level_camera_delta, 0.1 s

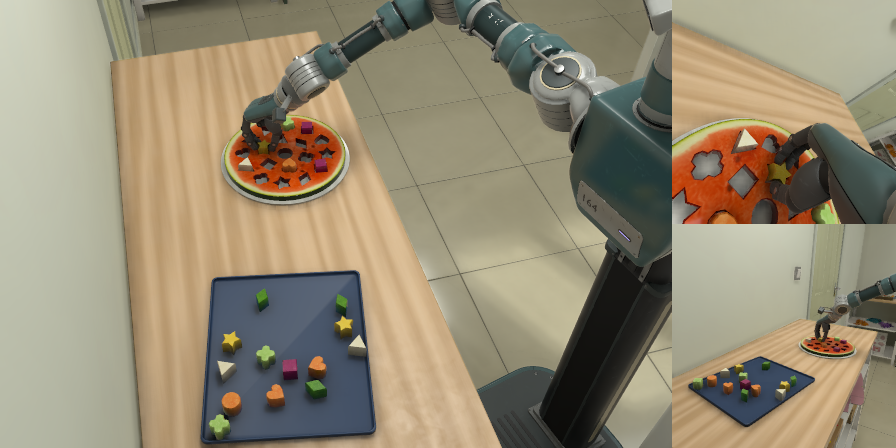R -163 1032 1179, 0 100 0, -94 0 35, 22, tips 15 28 124, 24 64 125, 6 65 125, -10 43 56, -22 42 51. Base. Camera 1067, 0 74 67, 100 0 0

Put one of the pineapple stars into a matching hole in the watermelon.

R500496500500500500504t500499500i500502500m500502500r500499500l500500500 B500500500
